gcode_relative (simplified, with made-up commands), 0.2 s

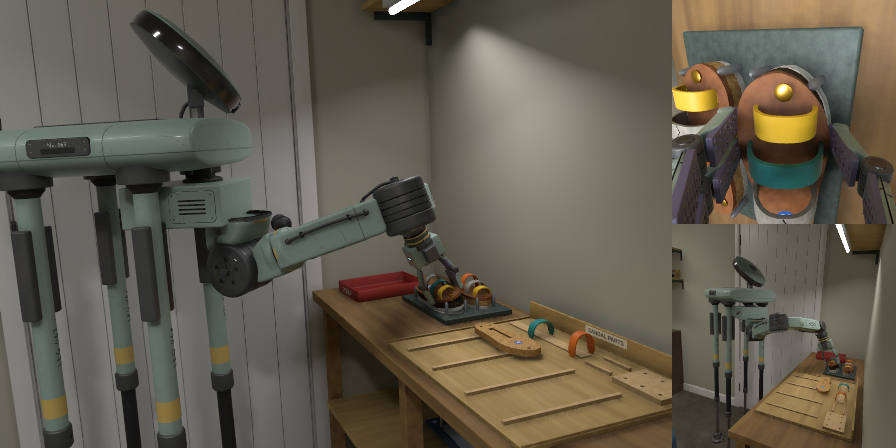R 638 331 869, 38 19 -91, -81 -40 -42, 69. Base. Camera 590 -1091 1259, -15 98 -15, 99 14 -6

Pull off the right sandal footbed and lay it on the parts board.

G91 G1 X-1.2 Y-0.2 Z0.7 A1.0 B-2.0 C0.0 S49.8
